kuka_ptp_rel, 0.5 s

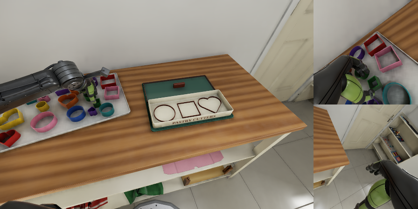R joints 78 104 -47 122 -98 90 -134, 329 -483 270, 1 0 -100, 87 -49 1, 96, tips 15 -12 123, 21 106 124, 4 106 125, -13 107 122, -28 104 102. L joints 67 69 -72 112 46 -78 74, 494 365 62, 0 -1 -100, -88 -48 0, 39, tips 15 -20 124, 24 -74 125, 6 -74 125, -10 -40 66, -21 -39 60. Torso joints 349. Base. Head 10 48. Camera 98 13 516, 66 12 -75, 17 -98 0

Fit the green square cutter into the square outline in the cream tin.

L: PTP_REL {A1 -2.95, A2 -1.13, A3 -1.10, A4 -1.26, A5 -3.22, A6 2.09, A7 2.47}
L: GRIP(36.9)
L: SET_thumb({thumb_x -0.1, thumb_y -2.6, thumb_z 0.0})
L: SET_index({index_x -0.2, index_y 2.8, index_z 0.7})
L: SET_middle({middle_x 0.0, middle_y 2.6, middle_z -0.1})
